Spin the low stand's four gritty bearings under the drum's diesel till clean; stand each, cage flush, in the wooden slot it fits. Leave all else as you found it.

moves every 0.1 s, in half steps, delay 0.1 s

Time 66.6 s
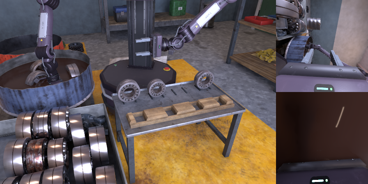C531 R377667507500600500424500565041e379533543 L495585497404500472500400500058e614530536

R508524512500386500500
R505524512500394500500
R505524512500434500500
R505524512500476500500
hold
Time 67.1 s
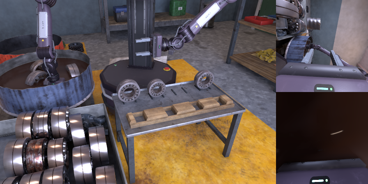C531 R378667507500600500400500491041e378531539 L495585497404500472500400500058e614530536

hold
hold
R503524513500544500500
R503524513500590500500
R505524512500608500500
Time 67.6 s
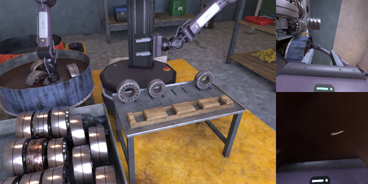C531 R378667507500600500400500503041e378531540 L495585497404500472500400500058e614530536

R505524512500610500500
R506524513500610500500
R506524513500612500500
R508524512500612500500
R508524512500612500500
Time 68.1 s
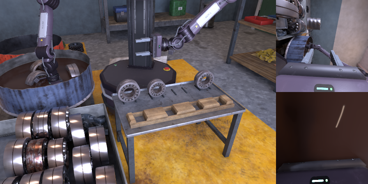C531 R377667507500600500451500587041e379535547 L495585497404500472500400500058e614530536

R509524511500612500500
R509524511500612500500e513522515
R509524511500610500500
R508524509500610500500
R509524508500612500500
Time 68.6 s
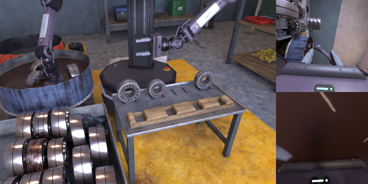C531 R377667507500600500559500581041e382539553 L495585497404500472500400500058e614530536

R509524508500612500500
R508524506500612500500
R508524506500612500500
R508524506500612500500
R507524505500612500500
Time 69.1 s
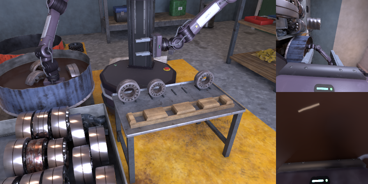C531 R377667507500600500600500500041e386544558 L495585497404500472500400500058e614530536

R505524506500612500500
R505524506500612500500e529526515
R504524505500612500500e530524513
R502524506500612500500
R502524506500614500500
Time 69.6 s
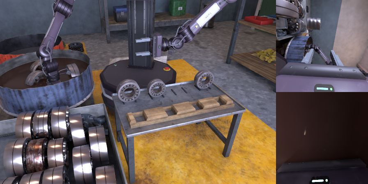C531 R378667507500600500551500414041e392549563 L495585497404500472500400500058e614530536

R501524507500598500500
R502524509500520500500
R502524509500438500500
R502524509500398500500
R504524507500388500500
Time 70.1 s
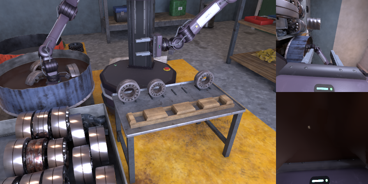C531 R378667507500600500515500401041e396552564 L495585497404500472500400500058e614530536

R504524507500388500500
R505524506500388500500e473478478
R505524506499388498500
R505524506499388498500
R508524506499388498500
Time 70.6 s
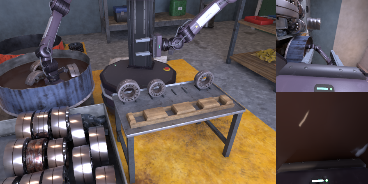C531 R377667507500600500593500463041e387545560 L495585497404500472500400500058e614530536

R508524506500386500500
R508524506500388500500
R509524508502388499500
R509524508502386499500
R511524509502386499500
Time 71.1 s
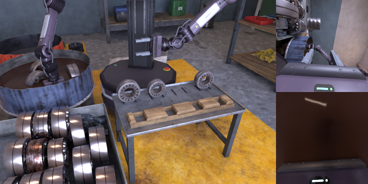C531 R377667507500600500572500569041e382540553 L495585497404500472500400500058e614530536

R511524509502388499500
R511524509502388499500
R512524511500386500500
R512524511500386500500
R510524512500388500500e499492472
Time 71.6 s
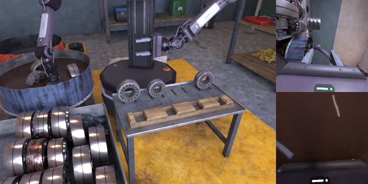C531 R377667507500600499476501597041e380536548 L495585497404500472500400500058e614530536

R509524513501388502500
R509524513501386502500
R507524515501386502500
R506524513501388502500
R505524515501396502500
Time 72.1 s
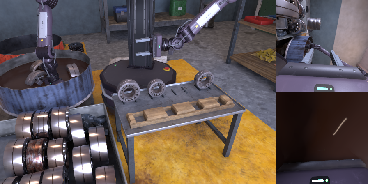C531 R378667506501600500404501528041e378532541 L495585497404500472500400500058e614530536

R505524515501434502500
R505524515501474502500
hold
R502524514
hold
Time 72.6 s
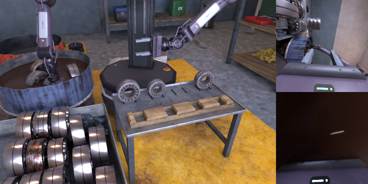C531 R378667506501600500401501490041e378531539 L495585497404500472500400500058e614530536

R502524514501514502500
R502524514501558502500
R502524514501596502500
R503524513501608502500
R505524515501610502500
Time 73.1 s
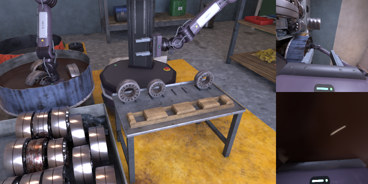C531 R378667506501600499408501538041e379533543 L495585497404500472500400500058e614530536

R505524515503612500500
R506524513503612500500
R506524513502612499500
R508524512502612499500
R508524512502612499500e513520515
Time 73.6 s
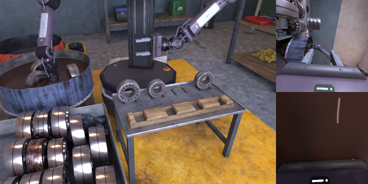C531 R377667507500600499487501599041e380537550 L495585497404500472500400500058e614530536

R508524512502610499500
R509524511502610499500
R508524509502612499500
R508524509500612497500
R508524509500612497500
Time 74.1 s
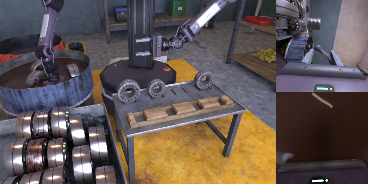C531 R377667507499600500579501562041e383541555 L495585497404500472500400500058e614530536

R508524506500612497500
R508524506499612498500
R505524506499612498500
R505524506499612498500
R504524505499612498500e526524515
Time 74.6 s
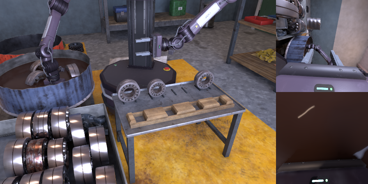C531 R378667507500600500593501463041e388546561 L495585497404500472500400500058e614530536

R504524505499612498500
R502524506499612498500
R502524506500614500500
R501524507498614501500
R501524507498578501500
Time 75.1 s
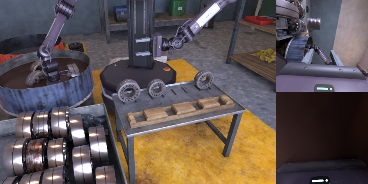C531 R378667507500600501515500401041e397553565 L495585497404500472500400500058e614530536

R502524509500494500500
R502524509499424498500
R502524509499396498500
R504524507499392498500
R504524507499390498500e472478480
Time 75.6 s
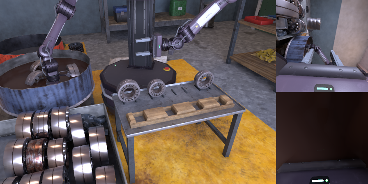C531 R378667507500600500539500408041e394550563 L495585497404500472500400500058e614530536

R505524506499390498500e475478477
R505524506499390498500
R508524506499390498500
R508524506500390497500
R508516506500408497500
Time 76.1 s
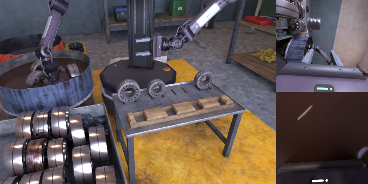C531 R377667507499600500600501496041e385543557 L495585497404500472500400500058e613530536

R511494506502448499500
R511462506
R504420505
R495386497
R499380498
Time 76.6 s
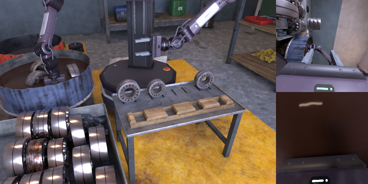C531 R378660508500600501596500528041e380537560 L494585496404500472500400500058e614530536

R502382499
R499380498
R499378498497500500500
R500384497
R502400499
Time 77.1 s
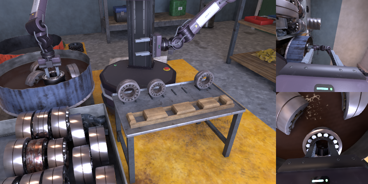C531 R378627508500600500596500528041e368512568 L495585497404500472500400500058e614529536

R500424497
R499446498
R502468499
R500480497
R502486499
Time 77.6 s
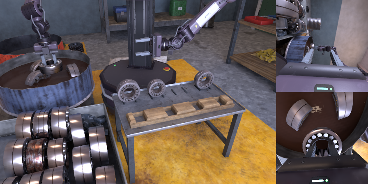C531 R378615508500600500596500528041e366505569 L495585497404500472500400500058e614529536

hold
hold
hold
hold
hold
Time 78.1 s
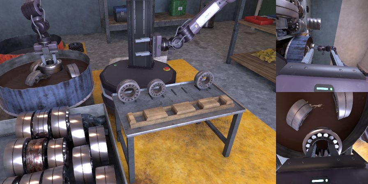C531 R378614508500600500596500528041e366505569 L495585497404500472500400500058e614529536

hold
hold
hold
hold
hold
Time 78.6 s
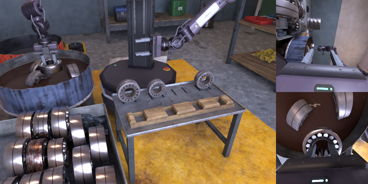C531 R378614508500600500596500528041e366505569 L495585497404500472500400500058e614529536

hold
hold
hold
hold
hold
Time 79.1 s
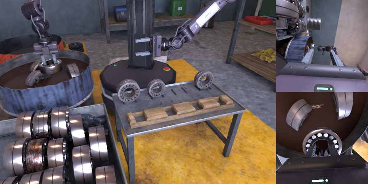C531 R378615508500600500596500528041e366505569 L495585497404500472500400500058e614529536

hold
hold
hold
hold
hold
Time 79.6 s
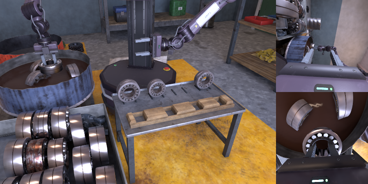C531 R378615508500600500596500528041e366505569 L495585497404500472500400500058e614529536

hold
hold
hold
hold
hold
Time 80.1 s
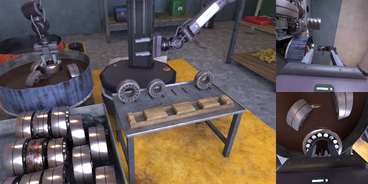C531 R378615508500600500596500528041e366505569 L495585497404500472500400500058e614529536

hold
hold
hold
hold
hold
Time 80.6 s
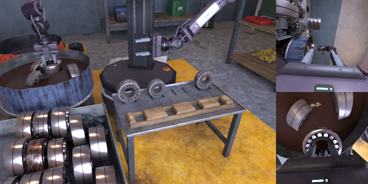C531 R378615508500600500596500528041e366505569 L495585497404500472500400500058e614529536

hold
hold
hold
hold
R516484497498494494500
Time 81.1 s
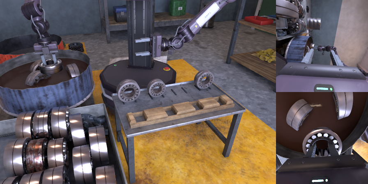C531 R378615508500600500596500528041e366505569 L495585497404500472500400500058e614529536

R533484492492490488500
R552482489489486481500
R560480490487482476500
R569480488485478473500
R569478488485478473500
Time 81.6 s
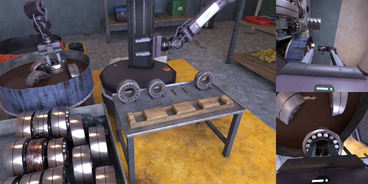C531 R388614506514599494592489539041e366502569 L495585497404500472500400500058e614529536

R570478489485478473500
R572478488485478473500
R572478488484478472500
R572478488484480472500
R569478491484480472500
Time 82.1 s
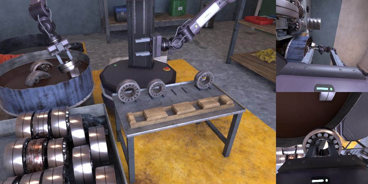C531 R409611502543589486575474561041e366504570 L495585497404500472500400500058e614529536

R570478489484478472500
R569478491485478471500
R570478489485478471500e505526490
R567478489484478472500
R569476491484478472500
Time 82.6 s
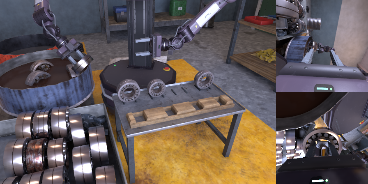C531 R426608500565575486555467577041e368512569 L495585497404500472500400500058e614530536

R569478493485478471500
R569478493484478469500
R566478493484480469500
R566476493485480471500
R567478495485478471500
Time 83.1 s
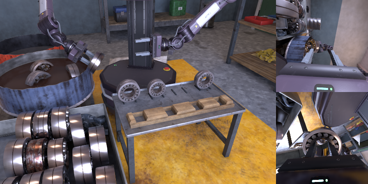C531 R447605497585552493526469591041e373527562 L495585496404500472500400500058e614530536

R567478492485478468500
R567478495485478468500
R564476495484478469500
R565476496485478471500
R564478495487478469500
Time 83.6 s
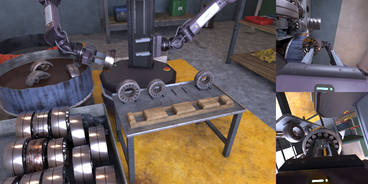C531 R465601496596528507499479598041e382539549 L495585496404500472500400500058e614530536

R564478495485478468500
R563478496485480468500
R561478497487480469500
R558482500488482474500
R556484504493488482500
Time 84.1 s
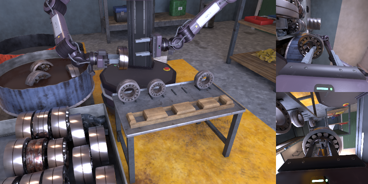C531 R482598494597506525476496597041e395545530 L495585496404500472500400500058e614530536

R555486511498494489500
R554490517
R554492517
R550490515
R540490513 L501502502500500500460
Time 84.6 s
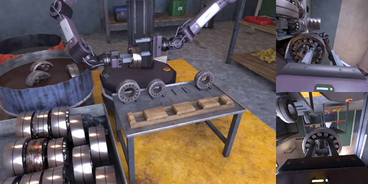C531 R497597497596502529471500596041e401549530 L495585497404500472500400500058e614529536

R523490509 L498502501500500500460
L498502501500500500460
hold
L500500503500500500460
L500498500500500500467
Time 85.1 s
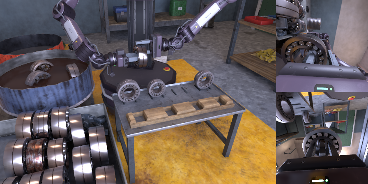C531 R501597498596501528472500596041e402551531 L495585497404500472501400499032e613530536

hold
R498498501 L500498500499500498500
R497502503 L501496502
R497502503 L501494502
hold
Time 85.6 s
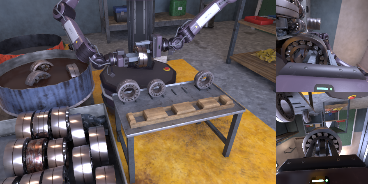C531 R502597499596500528472500596041e403551531 L495585497404500472500400500032e614530536

hold
hold
hold
hold
hold
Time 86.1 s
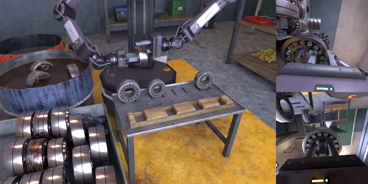C531 R502597498596500528472500596041e403551531 L495585497404500472500400500032e614530536

hold
hold
hold
hold
hold
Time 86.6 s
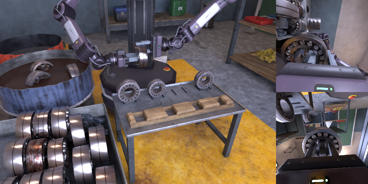C531 R502597498596500528472500596041e403551531 L495585497404500472500400500032e614530536

hold
hold
hold
hold
hold
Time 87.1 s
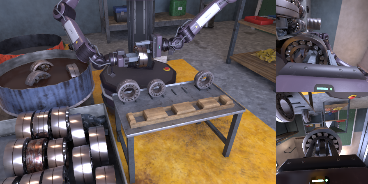C531 R502597498596500528472500596041e403551531 L495585497404500472500400500032e614530536

hold
hold
hold
hold
hold
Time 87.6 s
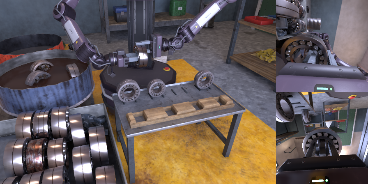C531 R502597498596500528472500596041e403551531 L495585497404500472500400500032e614530536

hold
hold
hold
hold
hold
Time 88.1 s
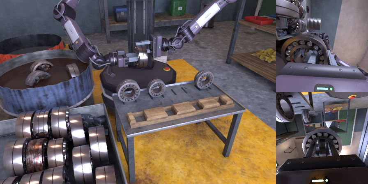C531 R502597498596500528472500596041e403551531 L495585497404500472500400500032e614530536

hold
hold
R496502501500500500490
R496502501500500500490
R494502502500500500490 L498492501
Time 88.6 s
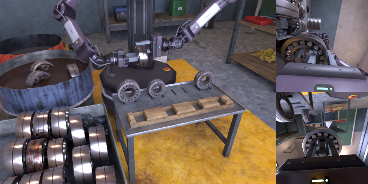C531 R502597498596500528472500596041e403551531 L495585497404500472500400500032e614530536

hold
hold
R495502504500500500466 L500492497
hold
hold
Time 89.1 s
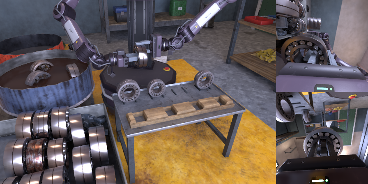C531 R502597498596500528472499596031e403551531 L495585497404500472500400500032e614529536

hold
hold
hold
hold
R489504499
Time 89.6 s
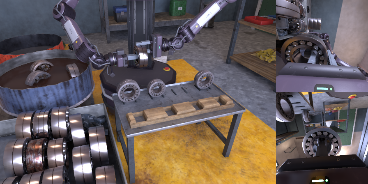C531 R501597498596500528472500596000e402551531 L495585497404501472499400500032e614529536

R468504493
R447504485
R435504480500502500500
R442508479497508500500 L499492493
R466514482496520501500 L505494472
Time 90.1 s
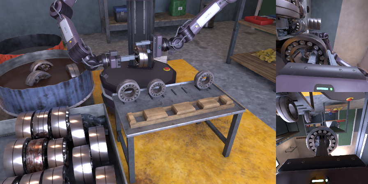C531 R490597495596500526474500596000e398547530 L495585496404501472500400499032e614529536

R488518484496530501500 L509496447
R498522483494536502500 L515496423
R500524482494538502500 L518498411
R500524482494538502500 L520498401
R500524482495536504500 L517502401
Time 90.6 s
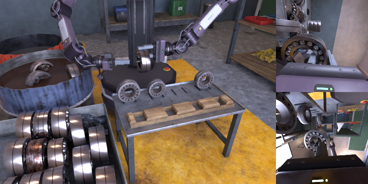C531 R487602490600503497503505600000e395551549 L499587478404500472500400499032e612532530

R498522483494536505500 L514502398
R496522483493538504500 L510506399
R496522483494538502500 L504508398
R497522484494538502500 L494512399
R497522484494538502500 L484516400
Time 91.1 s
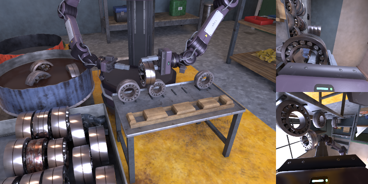C531 R486608485594505467533510594000e398554563 L502590453404500472500400499031e606539521

R497522484494536502500 L477518403
R496522483493536504500 L472520407
R494522484493536504500 L472522416
R494522487494538502500 L475524432
R494520487494538502500 L485528455
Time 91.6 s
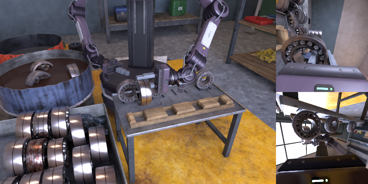C531 R485614480575505434565517574000e411557579 L495599425404500472500400499031e585548501

R494520487494536502500 L494532478
R494520487493536504500 L499534493
R494520487493536504500 L499526498
R494520490494536502500 L499518498
R494520490494534502500 L501522502
